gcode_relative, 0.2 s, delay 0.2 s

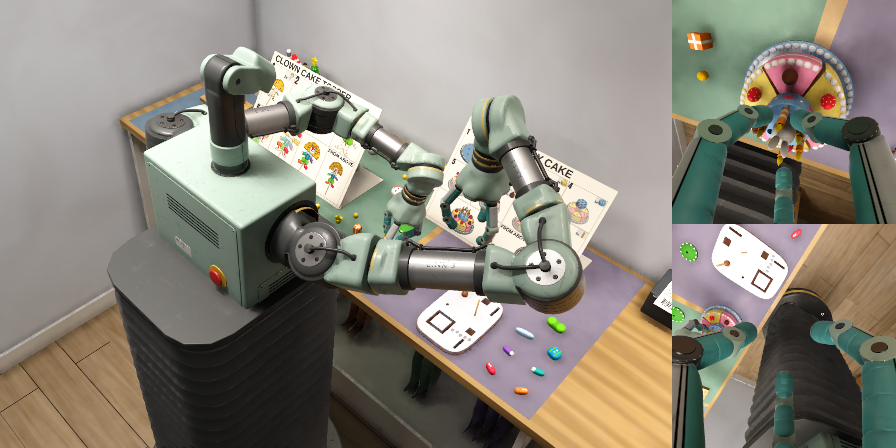R 331 -330 1171, 0 0 -100, -100 -5 0, 53, tips 0 -35 147, 30 17 147, -30 18 146. L 450 -71 874, -8 20 -98, 68 -70 -21, 50, tips 0 15 145, 16 -10 149, -56 -33 147. Base. Camera -528 -752 2018, 54 49 -68, 70 -72 4

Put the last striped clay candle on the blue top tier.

T1 G91 G1 X0.0 Y0.0 Z0.0 A0.0 B0.0 C0.0 S53.1
T2 G91 G1 X0.0 Y0.0 Z0.0 A0.0 B0.0 C0.0 S59.0
T2 M100 (index) 1.0 -0.9 -0.5
